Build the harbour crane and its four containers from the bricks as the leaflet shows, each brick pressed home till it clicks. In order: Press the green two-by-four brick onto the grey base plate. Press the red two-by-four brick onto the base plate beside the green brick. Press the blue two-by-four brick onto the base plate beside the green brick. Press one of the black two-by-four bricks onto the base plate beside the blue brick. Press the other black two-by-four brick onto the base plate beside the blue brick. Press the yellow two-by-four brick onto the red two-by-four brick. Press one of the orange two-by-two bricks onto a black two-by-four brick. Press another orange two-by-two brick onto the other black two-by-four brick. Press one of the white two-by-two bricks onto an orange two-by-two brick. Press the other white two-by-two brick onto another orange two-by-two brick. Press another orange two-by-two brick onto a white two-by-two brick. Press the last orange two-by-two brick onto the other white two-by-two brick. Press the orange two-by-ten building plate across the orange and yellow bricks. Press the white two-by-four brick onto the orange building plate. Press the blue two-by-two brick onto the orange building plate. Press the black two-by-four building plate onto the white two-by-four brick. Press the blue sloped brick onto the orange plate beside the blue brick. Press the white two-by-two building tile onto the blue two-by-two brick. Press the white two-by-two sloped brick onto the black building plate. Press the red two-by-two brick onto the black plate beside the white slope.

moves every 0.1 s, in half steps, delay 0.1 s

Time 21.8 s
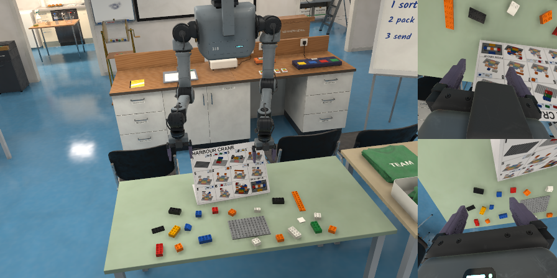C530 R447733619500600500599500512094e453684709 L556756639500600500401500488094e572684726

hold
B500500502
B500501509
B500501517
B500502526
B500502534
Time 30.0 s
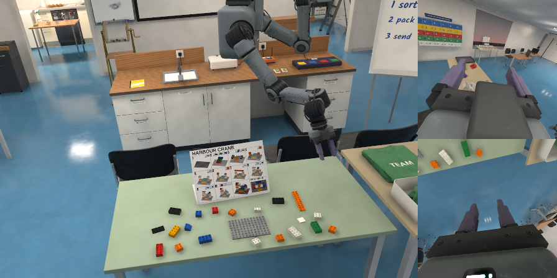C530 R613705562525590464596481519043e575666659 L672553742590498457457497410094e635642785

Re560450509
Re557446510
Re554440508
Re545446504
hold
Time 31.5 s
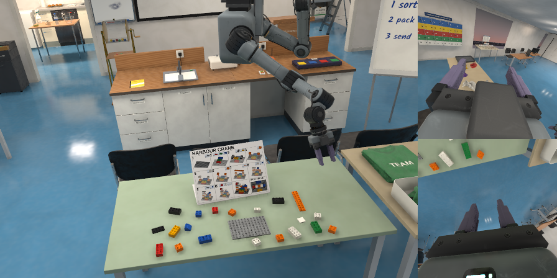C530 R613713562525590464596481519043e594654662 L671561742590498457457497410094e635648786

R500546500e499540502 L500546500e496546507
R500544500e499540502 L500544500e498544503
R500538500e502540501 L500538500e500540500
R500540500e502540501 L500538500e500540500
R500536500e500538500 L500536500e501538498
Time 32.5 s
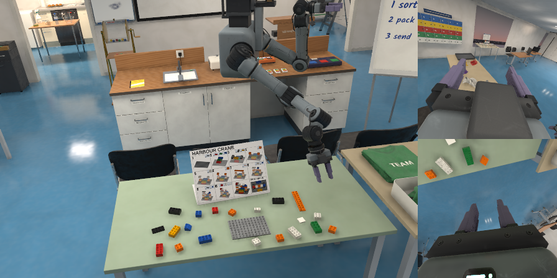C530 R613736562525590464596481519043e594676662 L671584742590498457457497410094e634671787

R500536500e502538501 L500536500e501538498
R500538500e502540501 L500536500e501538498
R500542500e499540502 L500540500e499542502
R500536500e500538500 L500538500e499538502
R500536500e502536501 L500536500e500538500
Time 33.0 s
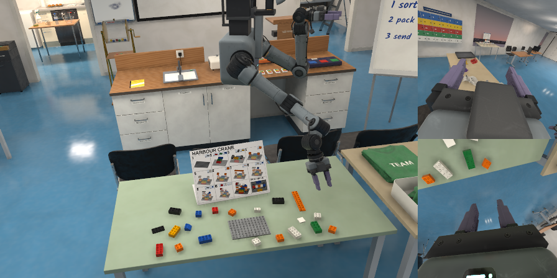C530 R613746562525590464596481519043e594687662 L671595742590498457457497410094e634682787

R500536500e502538501 L500536500e500538500
R500538500e502540501 L500538500e500540500
R500538500e500540500 L500538500e500540500
R500538500e500538500 L500538500e500538500
R500538500e502538501 L500538500e500538500
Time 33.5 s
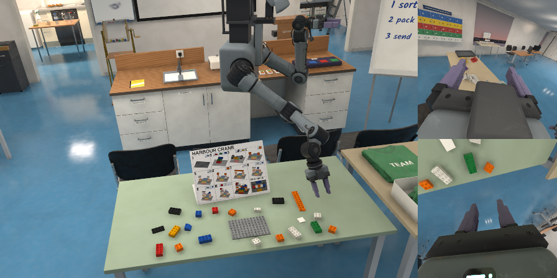C530 R613757562525590464596481519043e594697662 L671605742590498457457497410094e634692787

R500540500e502540501 L500542500e499542502
R500540500e500540500 L500540500e500540500
R500538500e500540500 L500536500e501538498
R500538500e500540500 L500538500e500540500
R500540500e499540502 L500542500e499542502
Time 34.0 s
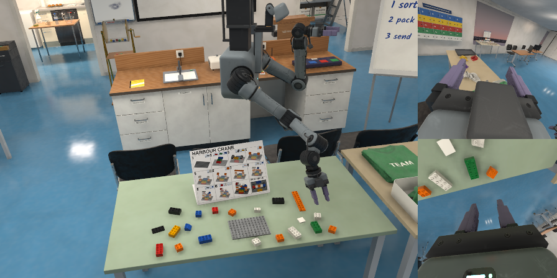C530 R613768562525590464596481519043e594708662 L671616742590498457457497410094e634703787

R500538500e500538500 L500538500e499540502
R500536500e502536501 L500534500e501536498
R500538500e502538501 L500538500e500538500
R500540500e500540500 L500540500e500540500
R500540500e500540500 L500540500e500540500
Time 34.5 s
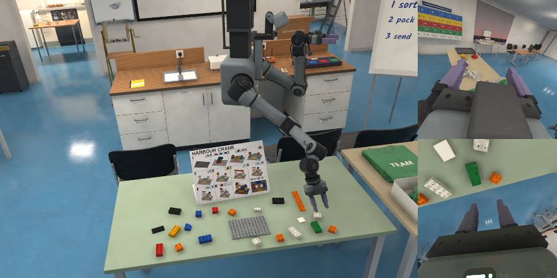C530 R613778562525590464596481519043e594719662 L671627742590498457457497410094e634714787

R500538500e500540500 L500538500e500540500
R500538500e500540500 L500538500e499540502
R500536500e500538500 L500536500e500538500
R500538500e502538501 L500536500e500538500
R500536500e502538501 L500536500e500538500
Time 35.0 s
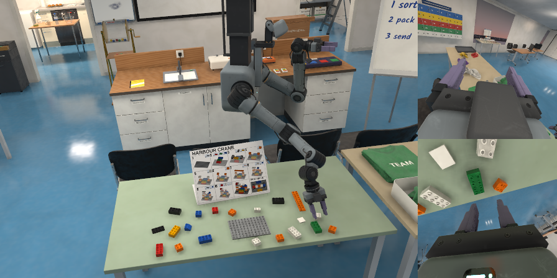C530 R613789562525590464596481519043e594730662 L671637742590498457457497410094e634725787

R500534500e502536501 L500534500e501536498
R500528500e503534499 L500528500e503530495
R500520500e501528498 L501520498e503522495
R501512498e501516498 L501514498e502514497
Le500508500
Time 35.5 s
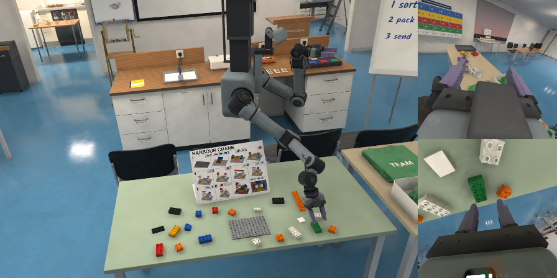C530 R613796562525590464596481519043e594739662 L672645742590498457457497410094e635733786

hold
R500502500
hold
hold
R498508503514500508500
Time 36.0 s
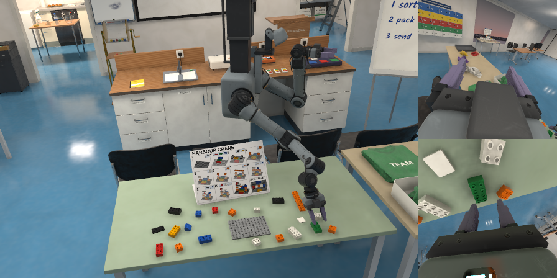C530 R613797562525590464596481519043e594740662 L671645742590498457457497410094e635734786

R496512507528500520500
R492510505531500522500
R491512506531502522500
R489514510531502522500e479432412
R489510510530500521500e471418409
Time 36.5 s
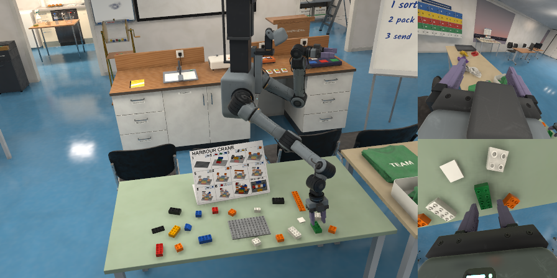C530 R612801563508599488599494514043e591731645 L671645742590498457457497410094e635734786

R497512505520498513500e466436425 L500500500
R503524502
R501536506
R500536507
R500524500500500500460
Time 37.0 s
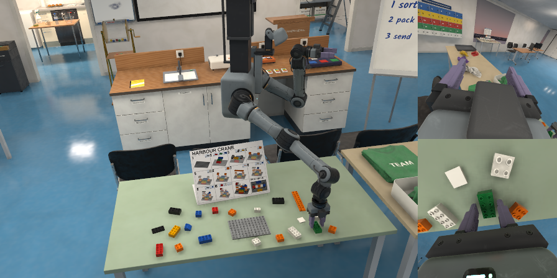C530 R611807565500600500599500515043e585720630 L671645742590498457457497410094e635734785

R500510496500500500460
R499504497500500500460
R502502501500500500464
hold
hold
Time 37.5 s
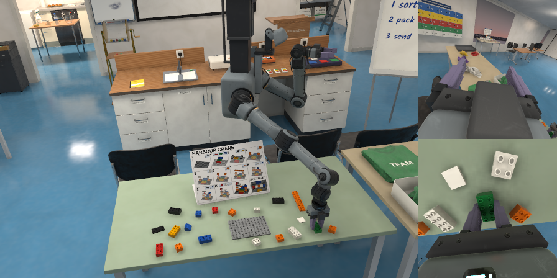C530 R611809564500600500599501515030e583720629 L671645742590498457457497410094e635734786

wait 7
R490480501501506498500
R481458500501512498500
R467458501500520500500e532480524
R453468504500526500500e535472524
R444476507502528501500e526474519
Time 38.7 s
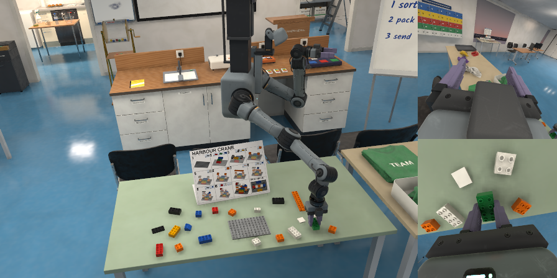C530 R607802564501600499600499506030e588719633 L672645742590498457457497410094e635734786

R429476508501538503500e522470514
R409474507502550501500e518460509
R396476508500556500500e512454496
R391482508502558501500e502444489
R391488508501560503500e491440476
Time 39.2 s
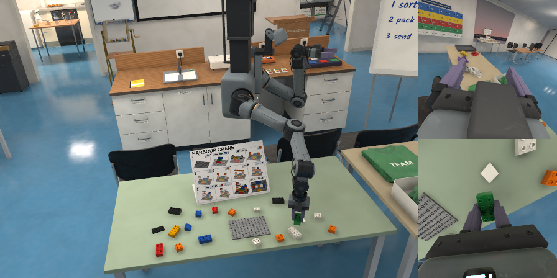C530 R585795567501600500594499465030e594709636 L671645742590498457457497410094e635734785

R393490506501560503500e481436467
R393494506500560500500e470442460
R390500507500560500500e464464459
R391506508500560500500
R393512509500560500500
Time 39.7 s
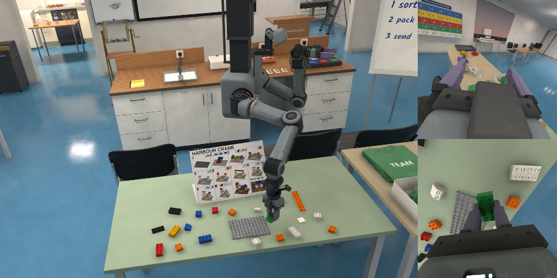C530 R555794569501600500560500420030e588694627 L671645742590498457457497410094e635734785

R401522507501554503500
R414530506501546503500
R440534503500532500500
R467536501498518499500e478528486
R486526500500508500500
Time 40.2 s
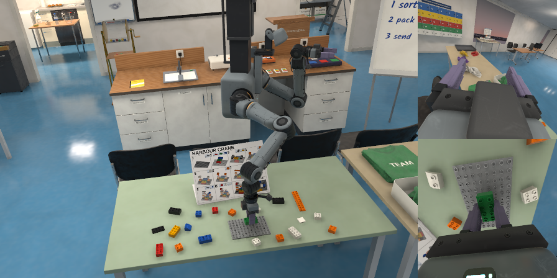C530 R530800571500600500517500401030e576697618 L671645742590498457457497410094e635734785

hold
hold
hold
R500500500
R500502500
